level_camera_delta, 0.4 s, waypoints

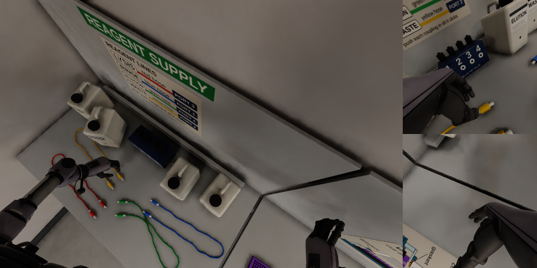R 375 587 -97, 93 33 13, -17 9 98, 96, tips 15 -12 123, 26 105 124, 5 106 125, -16 106 122, -40 102 103. L -429 908 166, 16 99 -6, -72 7 -69, 23, tips 15 -28 125, 22 -66 126, 5 -66 125, -11 -40 66, -27 -38 60. Base. Head 18 68. Camera 1815, 0 93 38, 100 0 0

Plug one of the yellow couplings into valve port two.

R501500499500500500500t500500500i500500500r500500500 L508530490500500500501t500500500i500500500m500500500r500500499l500500499 B500500500 E496500
